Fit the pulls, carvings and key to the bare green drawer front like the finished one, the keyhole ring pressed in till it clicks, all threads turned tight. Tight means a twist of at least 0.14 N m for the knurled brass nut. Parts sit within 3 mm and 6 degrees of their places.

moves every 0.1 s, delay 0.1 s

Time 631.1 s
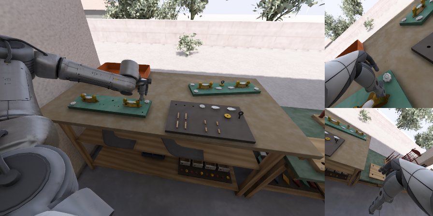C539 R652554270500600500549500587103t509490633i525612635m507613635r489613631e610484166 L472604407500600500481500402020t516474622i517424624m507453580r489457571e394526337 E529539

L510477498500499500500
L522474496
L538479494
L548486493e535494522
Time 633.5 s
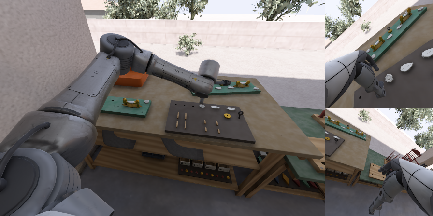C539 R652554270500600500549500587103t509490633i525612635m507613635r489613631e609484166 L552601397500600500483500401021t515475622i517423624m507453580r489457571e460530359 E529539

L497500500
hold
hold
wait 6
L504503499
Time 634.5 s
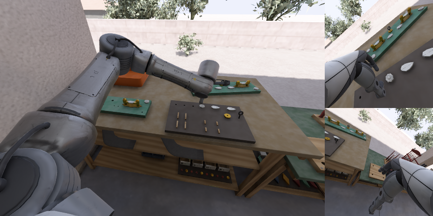C539 R652554270500600500549500587103t509490633i525612635m507613635r489613631e609484166 L552601397500600500483500401021t515475622i517423624m507453580r489457571e460530359 E529539

L508508498
L509516497
L507522498
L503520499501500499500
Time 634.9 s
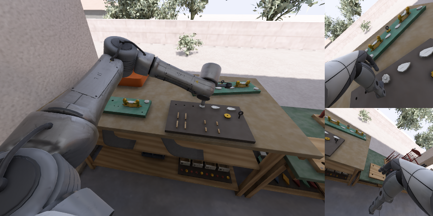C539 R652554270500600500549500587103t509490633i525612635m507613635r489613631e609484166 L555606396499600499483499401021t515475622i517423624m507453580r489457571e464534359 E529539

L500514499
L499506499
L498502499
hold
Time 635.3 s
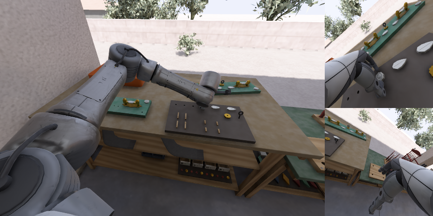C539 R652554270500600500549500587103t509490633i525612635m507613635r489613631e609484166 L556612396500600500483500401021t515475622i517423624m507453580r489457571e464537359 E529539

hold
L499499500
hold
Lt500498500i500502500
Lt501495500i500505500
Lt501495500i500505500
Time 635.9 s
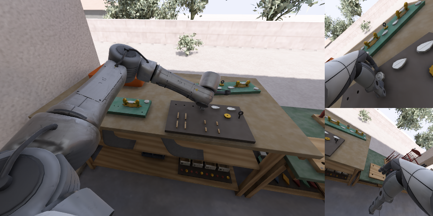C539 R652554270500600500549500587103t509490633i525612635m507613635r489613631e609484166 L556612396500600500483500401018t516473622i517426624m507453580r489457571e464537359 E529539

Lt501495500i501505500
Lt501495500i501505500
Lt501495500i501505500
Lt500498499i500502499
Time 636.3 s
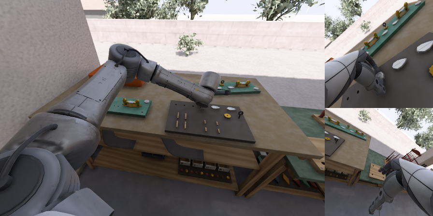C539 R652554270500600500549500587103t509490633i525612635m507613635r489613631e609484166 L556612396500600500483500401011t516469623i518430625m507453580r489457571e464537359 E529539

Lt500496498i500505497m500500498r500500498
Lm500500496r500500497
Lt501494499i501505499r500500497
Lt500496499i500504499m500500497r500500497
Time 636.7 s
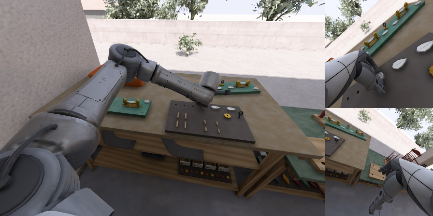C539 R652554270500600500549500587103t509490633i525612635m507613635r489613631e609484166 L556612396500600500483500401011t517469622i518431623m507453576r489457568e464537359 E529539

Li500503499m500500497r500500497
Lt500495499i500504499m500500497r500499497
L499497500t500496499m500499498
L499493500t500495499m500499498r500499499e502494499
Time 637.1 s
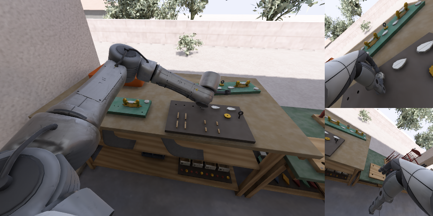C539 R652554270500600500549500587103t509490633i525612635m507613635r489613631e609484166 L556611396500600500483500401010t517468622i518431624m507453573r489456565e464537359 E529539

L499489499t500496499
L499486499t500497499
L499484499t500497499m500500501
L499484500t500497499
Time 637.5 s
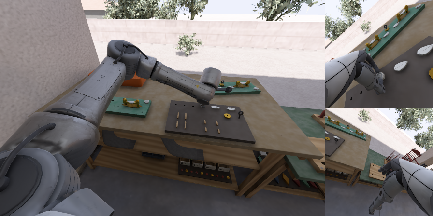C539 R652554270500600500549500587103t509490633i525612635m507613635r489613631e609484166 L556606396500600500483500401011t517468622i518431624m507452572r489455564e464533359 E529539

L499488500t500497499r500500501
hold
hold
L498499500
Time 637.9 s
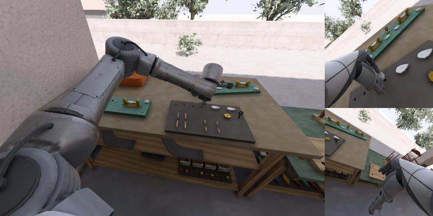C539 R652554270500600500549500587103t509490633i525612635m507613635r489613631e609484166 L556604396500600500483500401011t517468622i518431624m507452573r489455565e464532359 E529539

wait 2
L499492499
L497485499
L487476498
L475471496e477481498
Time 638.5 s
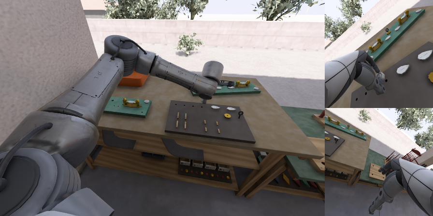C539 R652554270500600500549500587103t509490633i525612635m507613635r489613631e609484166 L555600396500600500483500401011t517468622i518431624m507452573r489455565e461529358 E529539

L461475494501500499500t500496499i501504498e463482498
L450485492501499499500t500496499r500500499e453488497
L444493492t500495499i501505498m500500499e448493495
L443498492500499500500t500494499i501506498m500500498r500499498e447496492
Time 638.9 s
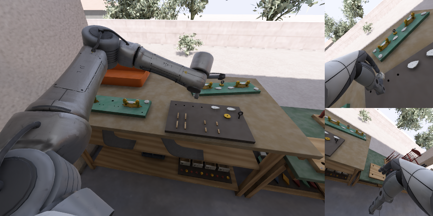C539 R652554270500600500549500587103t509490633i525612635m507613635r489613631e609484166 L538591393502600502484502401011t517468622i518431624m507452573r489455565e441523357 E529539

L444500491501499500500t500494498m500500497r500499497e447497489
L444500491501499500500t500493498i501507497m500500497
L443500491500499499500t500493498r500499498
L443500491500499499500t500493498i501508497m500499498
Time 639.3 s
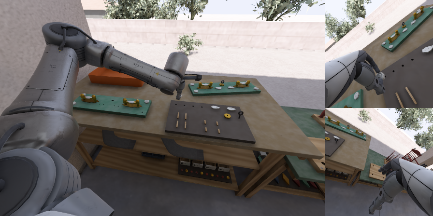C539 R652554270500600500549500587103t509490633i525612635m507613635r489613631e609485166 L514590390503600504485505401011t517468622i518431624m507452569r489454562e418522351 E529539

L443500491t500492498
L444501491501500500500t500492498
L444504491501499500500t500494498i501507497e453499468
L446508492t500494498i501506498e457499467
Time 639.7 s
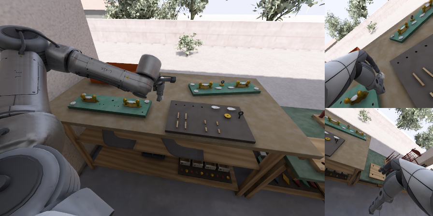C539 R652554270500600500549500587103t509490633i525612635m507613635r489613631e610485166 L490591386504600506486506401011t517468623i518431624m507451568r489453561e396522338 E529539

L453517493500499499500t500496499i501504499m500501502r500501501
L462527494501499499500t500497499m500501503r500501502
L476529496t500497499m500501504r500501503
L491524498t500497499
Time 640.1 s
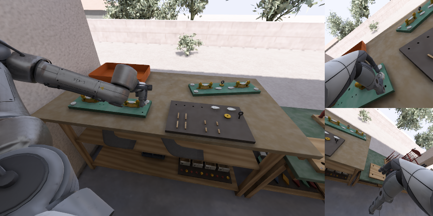C539 R652554270500600500549500587103t509490633i525612635m507613635r489613631e610485167 L472600384505600507488507401011t517468622i518431624m507452570r489454562e385525329 E529539

L498517499t500496499
L500510499t500496499m500500501r500501501
L500504499
hold
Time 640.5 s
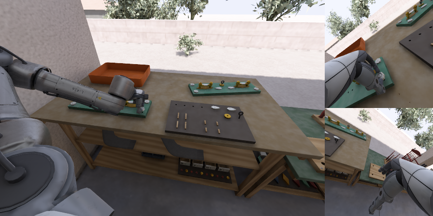C539 R652554270500600500549500587103t509490633i525612635m507613635r489613631e610484166 L471607384505600507487507401010t517468622i518431624m507452572r489455564e385527330 E529539

hold
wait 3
L501499499
hold
hold
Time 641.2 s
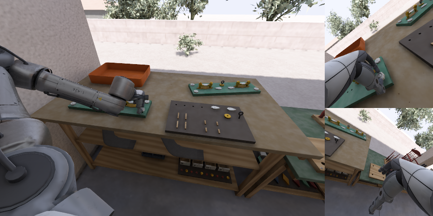C539 R652554270500600500549500587103t509490633i525612635m507613635r489613631e610484166 L471607384505600507488507401010t517468622i518431624m507452573r489456565e385527330 E529539

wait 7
L499500498
L499501498500499499500
hold
L500501499500500500500
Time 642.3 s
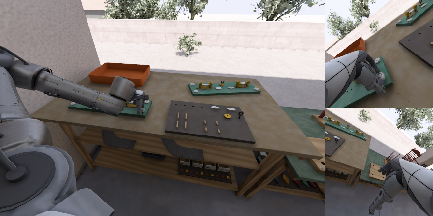C539 R652554270500600500549500587103t509490633i525612635m507613635r489613631e610484166 L471607383505600507488507401010t517468622i518431624m507452573r489456565e385527330 E529539

L500503499
L500504500
L500504500
L499504499
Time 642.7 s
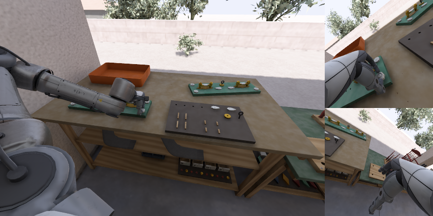C539 R652554270500600500549500587103t509490633i525612635m507613635r489613631e610484166 L471609384505600507488507401010t517468622i518431624m507452573r489456565e385528331 E529539

L499505499
L500504499
hold
Lt500496499i500504498
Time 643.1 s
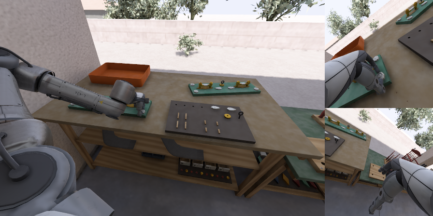C539 R652554270500600500549500587103t509490633i525612635m507613635r489613631e610484166 L471611383505600507488507401010t517468622i518431624m507452573r489456565e386529331 E529539

Lt500497499
Lt500497499
Lt500498500i500502499
Lt500499500i500501500
Lt500501500i500499500
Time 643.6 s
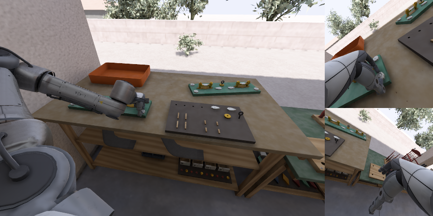C539 R652554270500600500549500587103t509490633i525612635m507613635r489613631e610484166 L471611383505600507488507401010t517468622i518431624m507452573r489456565e386529331 E529539

hold
Lt500502500i500498500
Lt500503500i500497500m500500502r500500501
Lt499506500i499494500m500501504r500501504
Lt499504500m500501505r500501505
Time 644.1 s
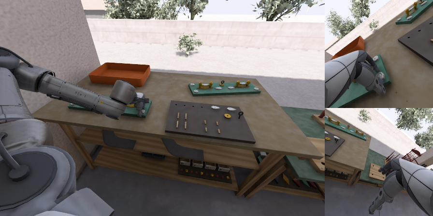C539 R652554270500600500549500587103t509490633i525612635m507613635r489613631e610484166 L471611383505600507488507401015t516471622i518428624m507453574r489456565e386529331 E529539

Lm500500504
Lm500500503r500500503
L499496499i500500499
L499490499m500500501
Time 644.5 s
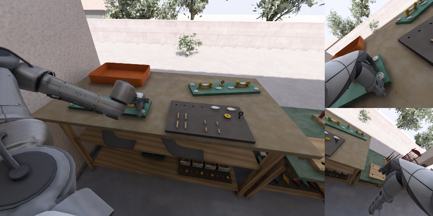C539 R652554270500600500549500587103t509490633i525612635m507613635r489613631e610484166 L471611383505600507488507401019t516474622i517424624m507453579r489457571e385529331 E529539

L502481499
L506469500
L516463501499500501500
L532467502e523488518
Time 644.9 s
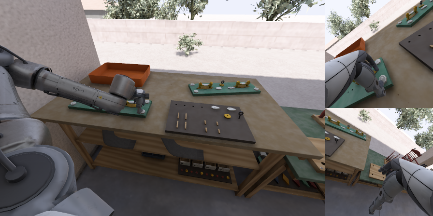C539 R652554270500600500549500587103t509490633i525612635m507613635r489613631e610484166 L473601384505600507488507401019t516474622i517424623m507453580r489457571e386525330 E529539

L545477504499501501500
L552486506
L554494505499501501500
L553497504
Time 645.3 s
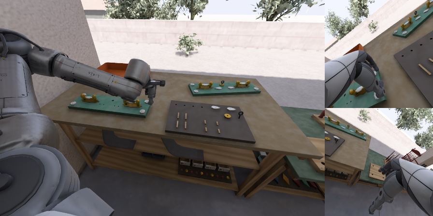C539 R652554270500600500549500587103t509490633i525612635m507613635r489613631e610484166 L492592386504600505487505401019t516474622i517424623m507453580r489457571e403523343 E529539

L554498504e553498527
L554499505500500501500
L554499505499501501500
L553499505
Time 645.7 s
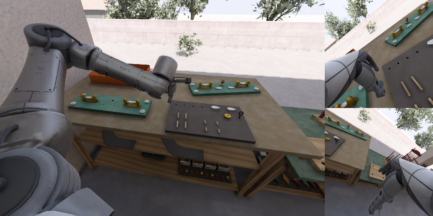C539 R652554270500600500549500587103t509490633i525612635m507613635r489613631e609484166 L516592388502600503487503401019t516474622i517424623m507453580r489457571e426522354 E529539

L553499505500501500500
L553499504e555502509
L554498504500501500500e556500505
L553499505
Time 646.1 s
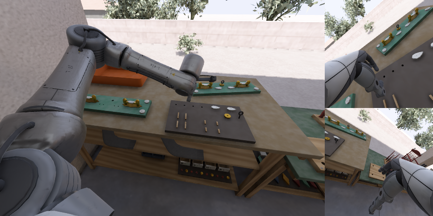C539 R652554270500600500549500587103t509490633i525612635m507613635r489613631e609484166 L539592390501600502485502401019t516474622i517424623m507453580r489457571e449523357 E529539

L553500506500500500500
L553502506499500500500
L546506505500501500500
L533514503500501500500
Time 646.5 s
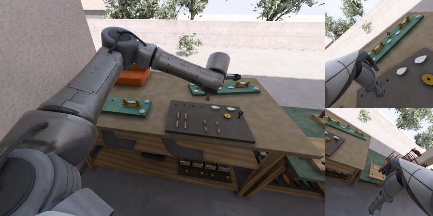C539 R652554270500600500549500587103t509490633i525612635m507613635r489613631e609484166 L562593392500600499485499401019t516474622i517424623m507453580r489457571e471527357 E529539

L520518502e525514497
L507516502e512510499
L500511501
L497506500
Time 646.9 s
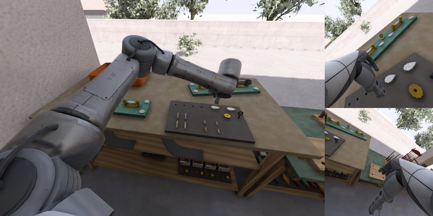C539 R651554270500600500549500587103t509490633i525612635m507613635r489613631e609484166 L570600393499600499484499401019t516474622i517424623m507453580r489457571e478532356 E529539

hold
hold
L499499500
hold
hold
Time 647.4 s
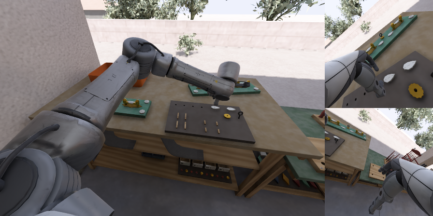C539 R652554270500600500549500587103t509490633i525612635m507613635r489613631e609484166 L570601393500600500484500401019t516474622i517424623m507453580r489457571e478532356 E529539

hold
hold
L497499500
hold
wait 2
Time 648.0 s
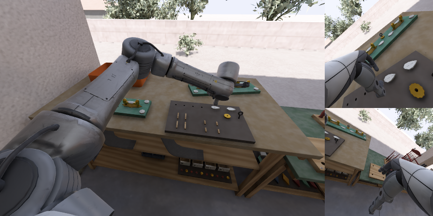C539 R652554270500600500549500587103t509490633i525612635m507613635r489613631e609484166 L569601393500600500484500401019t516474622i517424623m507453580r489457571e477532356 E529539

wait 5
L503503499
L507508498500501500500t500497499i500503499r500500499
L508516498t500499500i500501500r499500500
L506522499501502500500t500498500i500501500r499500500
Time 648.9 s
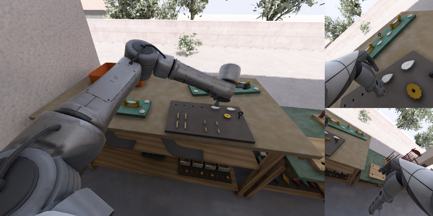C539 R652554270500600500549500587103t509490633i525612635m507613635r489613631e609484166 L572605393500600500483500401017t516472622i517425623m507453580r489457571e480535356 E529539

L503520499t500501501i500500501r500500501
L499513499t500501500
L498506499
L499503499
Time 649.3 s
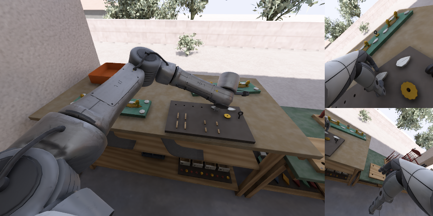C539 R652554270500600500549500587103t509490633i525612635m507613635r489613631e609484166 L573612393500600500482500402018t516473622i517425624m507453580r489457572e481539356 E529539

hold
hold
hold
Lt500498500i500502500
Lt501495500i501505500
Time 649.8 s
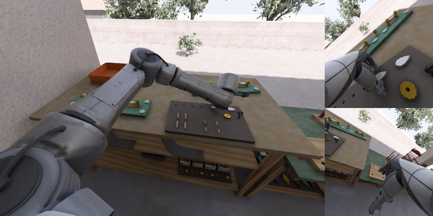C539 R652554270500600500549500587103t509490633i525612635m507613635r489613631e609484166 L573612393500600500482500402018t516473622i517426624m507453580r489457572e481540356 E529539

hold
Lt501495500i501505500
Lt501496500i500505500
Lt501496500i500505500
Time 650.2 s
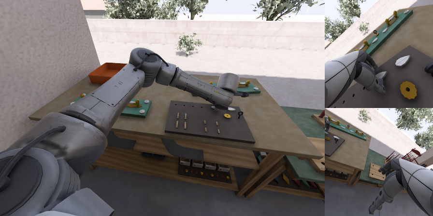C539 R652554270500600500549500587103t509490633i525612635m507613635r489613631e609484166 L573612393500600500482500402009t517467622i518431624m507453580r489457572e481539356 E529539

Lt500499500i500501499
Lt500496499i501504498m500500499r500500498
Lm500500496r500500497
Lt500495498i500505498r500500497
Lt500495499m500500497r500500497
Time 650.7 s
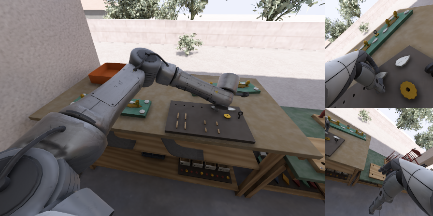C539 R652554270500600500549500587103t509490633i525612635m507613635r489613631e609484166 L573612393500600501482500402008t517466622i519433623m507453577r489457569e481539356 E529539

Lt500494498m500500497r500500497
Lt500494498i501506498m500500497r500500497
L498496500t500494498m500500497r500500497
L498493500t500494498m500500497r500499497
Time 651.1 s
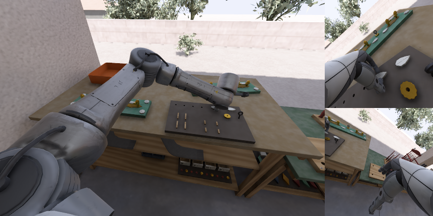C539 R652554270500600500549500587103t509490633i525612635m507613635r489613631e609484166 L573612393500600500482500402008t517467622i518433623m507453573r489457565e481539356 E529539

L499489500e501494499
L499487499t500494498m500500497r500499497e502490498
L499484499
L499483500
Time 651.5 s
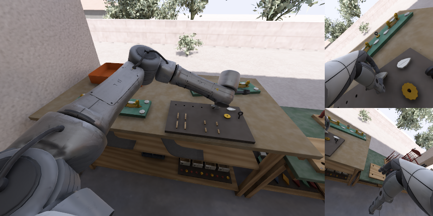C539 R652554270500600500549500587103t509490633i525612635m507613635r489613631e609484166 L573608393500600500482500402008t517466622i518433624m507453570r489455562e481535355 E529539

L498487500t500494498m500498499r500498499
L498494500
hold
hold
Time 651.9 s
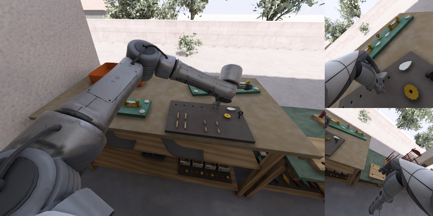C539 R652554270500600500549500587103t509490633i525612635m507613635r489613631e609484166 L573603393500600500482500402008t517466622i518433624m507451568r489453560e481533355 E529539

hold
L499493499
L497485499500501500500
L488476500500506500500
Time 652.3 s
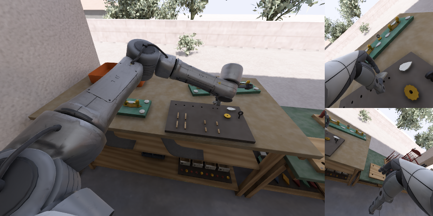C539 R652554270500600500549500587103t509490633i525612635m507613635r489613631e609484166 L573601393500600501482500402008t517466622i518433624m507451568r489453560e480532355 E529539

L476472501500513499500
L461477502500521499500t500494498
L450485503499526499500t500494498e432488506
L445493503499528500500t500494498
